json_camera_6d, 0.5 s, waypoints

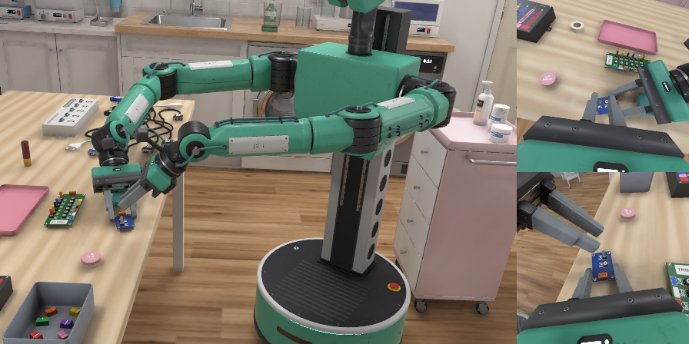R -315 99 1196, 25 88 -40, -93 10 -36, 39. L -294 64 1143, -76 62 21, -9 -41 91, 20. Camera 620, 6 -91 -41
{"right": {"position": [-0.315, 0.099, 1.196], "rotation": [0.276, -0.466, -0.841, -0.927, 0.102, -0.361], "gripper": 0.039}, "left": {"position": [-0.294, 0.064, 1.143], "rotation": [-0.650, -0.667, -0.365, -0.089, -0.410, 0.908], "gripper": 0.020}}

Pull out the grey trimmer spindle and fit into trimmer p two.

{"right": {"position": [-0.315, 0.102, 1.198], "rotation": [0.276, -0.460, -0.844, -0.928, 0.100, -0.358], "gripper": 0.030}, "left": {"position": [-0.304, 0.084, 1.149], "rotation": [-0.651, -0.669, -0.359, -0.080, -0.410, 0.909], "gripper": 0.020}}
